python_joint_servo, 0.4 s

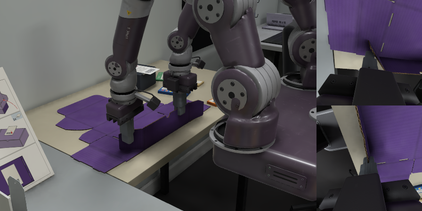R joints -22 20 30 103 0 27 -68, 385 -56 64, 0 0 -100, 100 0 0, 3. L joints -1 20 30 108 18 19 -16, 408 160 54, 6 -10 -99, 0 -99 10, 0. Torso joints 648. Base. Camera -216 809 543, 57 -72 -40, -79 -62 -1
right.servo_j([-0.388, 0.348, 0.530, 1.802, -0.001, 0.464, -1.179])
right.gripper.move(0.003)
left.servo_j([-0.020, 0.357, 0.517, 1.889, 0.313, 0.325, -0.272])
left.gripper.move(0.000)
torso.move(0.648)
base.move(0.000, 0.000, 0.000)

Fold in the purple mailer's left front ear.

right.servo_j([-0.388, 0.349, 0.529, 1.802, 0.000, 0.469, -1.193])
right.gripper.move(0.000)
left.servo_j([-0.154, 0.424, 0.467, 1.825, 0.259, 0.348, -0.084])
